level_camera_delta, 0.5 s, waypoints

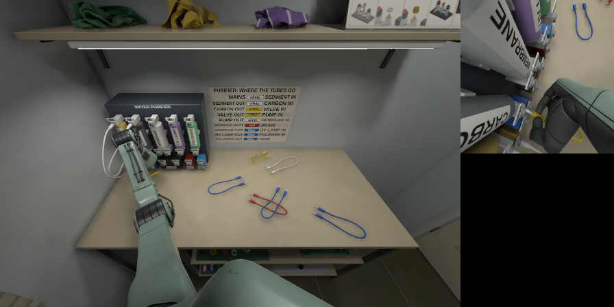R -475 614 618, -65 62 44, 69 73 0, 0, tips 21 42 128, 25 67 131, 8 54 76, -14 51 67. Base. Head -63 43. Camera 758, 0 68 73, 100 0 0

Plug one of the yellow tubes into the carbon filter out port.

R500500507500500500500t507525484i506474480m500500500r500500500 B500500500 E501500
